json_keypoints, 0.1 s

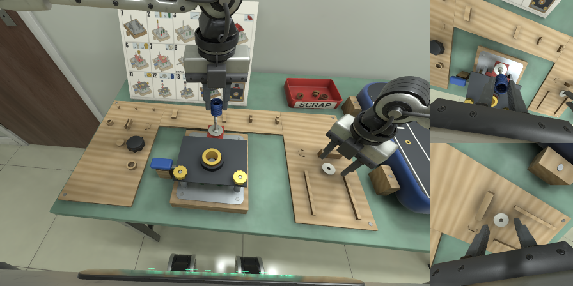R 356 -298 44, 0 0 -100, -79 -61 0, 50. L 424 7 173, 0 0 -100, 3 -100 0, 25. Base. Head 2 55. Camera 112 2 467, 57 2 -82, 3 -100 0
{"right": {"points": [356.4, -298.3, 164.0, 383.4, -276.6, 43.9, 328.3, -319.5, 44.1]}, "left": {"points": [424.1, 7.8, 293.1, 424.8, -15.5, 173.2, 423.6, 29.8, 173.0]}, "base": [0.0, 0.0, 0.000], "head": [0.028, 0.960]}

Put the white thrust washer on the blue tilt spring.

{"right": {"points": [356.3, -298.2, 163.1, 383.4, -276.6, 43.0, 328.3, -319.5, 43.2]}, "left": {"points": [423.8, 8.9, 292.1, 424.4, -1.8, 172.2, 423.9, 18.2, 172.1]}, "head": [0.030, 0.958]}
